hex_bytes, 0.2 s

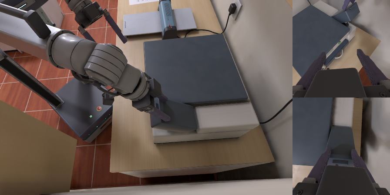R 19 438 196, 46 89 2, 5 0 -100, 52. L -142 395 408, 52 71 -47, -67 0 -74, 80. Camera 715, -7 88 47, 100 8 0

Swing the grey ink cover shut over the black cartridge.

7B67FA88280080080059D79180C865800800800000
